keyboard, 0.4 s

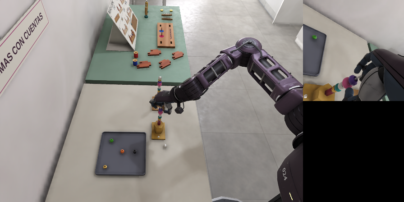R 54 683 560, -5 100 2, -88 -5 47, 19, tips 13 17 90, 14 61 91, 6 37 60, -8 34 53, -18 34 47. Base. Camera 832, 2 74 67, 100 -3 0

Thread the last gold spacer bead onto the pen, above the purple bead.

> r13 s1 k1 x1 middle 0 0 1 ring 0 0 1 little 0 0 1
